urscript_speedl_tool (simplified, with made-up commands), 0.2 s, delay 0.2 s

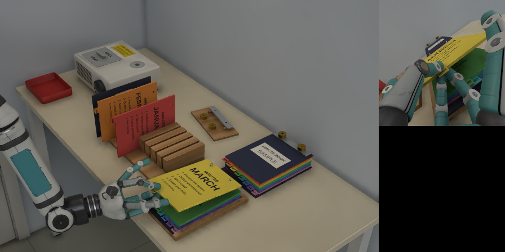R -79 930 1053, 95 -6 32, 7 100 -3, 1, tips 0 -8 146, 89 -29 145, 5 7 146, -6 7 147, -88 -29 145. Base. Camera 1756, 0 57 82, 100 -1 0

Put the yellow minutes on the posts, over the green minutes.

speedl(in_tool([0.002, 0.018, 0.002, -0.12, -0.01, -0.03]), a=5)
rq_move(221)
set_thumb([0.000, 0.000, 0.000])
set_index([0.000, 0.000, 0.000])
set_middle([0.000, 0.000, 0.000])
set_ring([0.000, 0.000, 0.000])
set_little([0.000, 0.000, 0.000])
set_base([0.000, 0.000, 0.00])
